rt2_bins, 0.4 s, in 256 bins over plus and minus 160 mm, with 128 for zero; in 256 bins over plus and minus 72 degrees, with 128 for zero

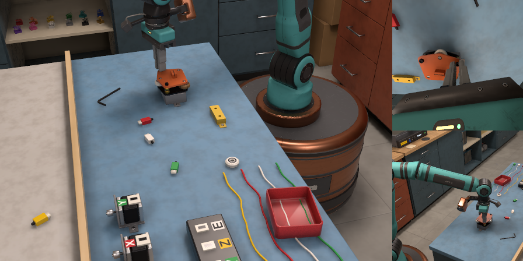R 693 -91 77, 0 0 -100, -33 -94 0, 9. Camera 1588 763 698, -64 -52 -57, -62 78 -2

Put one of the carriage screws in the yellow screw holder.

0 128 131 146 129 128 118 255
